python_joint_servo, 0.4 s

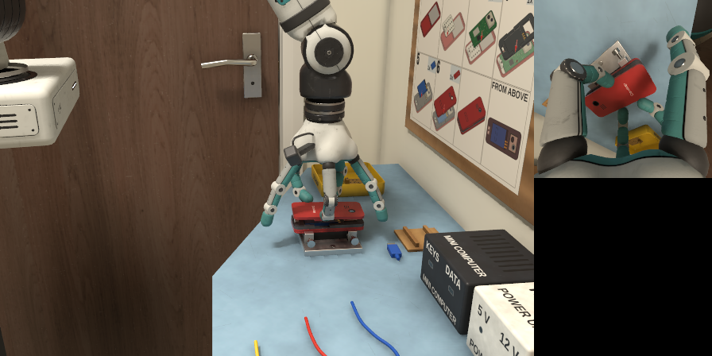R joints 13 38 109 0 33 -95, 550 -112 51, 0 0 -100, 14 99 0, 47, tips 0 -33 135, 90 -29 145, 18 25 133, -18 25 133, -90 -30 145. Torso joints 703. Camera 302 -857 400, 20 91 -35, 98 -21 -1
arm.servo_j([0.227, 0.672, 1.898, 0.001, 0.574, -1.657])
arm.gripper.move(0.047)
arm.move_thumb(0.000, -0.033, 0.135)
arm.move_index(0.090, -0.029, 0.145)
arm.move_middle(0.018, 0.025, 0.133)
arm.move_ring(-0.018, 0.025, 0.133)
arm.move_little(-0.090, -0.030, 0.145)
torso.move(0.703)

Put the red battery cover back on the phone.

arm.servo_j([0.229, 0.677, 1.897, 0.007, 0.569, -1.661])
arm.gripper.move(0.032)
arm.move_thumb(0.000, -0.029, 0.134)
arm.move_index(0.090, -0.030, 0.145)
arm.move_middle(0.018, 0.023, 0.133)
arm.move_ring(-0.018, 0.021, 0.131)
arm.move_little(-0.090, -0.029, 0.145)
